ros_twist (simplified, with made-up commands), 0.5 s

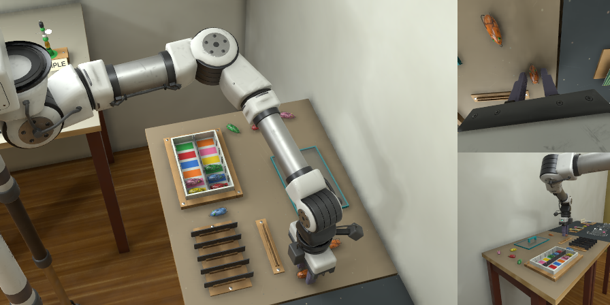R 679 -317 17, 1 0 -100, 0 -100 0, 30. Base. Camera 303 -786 1071, 25 60 -76, 93 -38 0

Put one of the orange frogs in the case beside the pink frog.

twist: {linear: {x: -0.001, y: 0.000, z: 0.013}, angular: {x: 0.00, y: 0.00, z: 0.01}}
gripper: {position: 0.014}
cmd_vel: {linear: {x: 0.000, y: 0.000}, angular: {z: 0.000}}
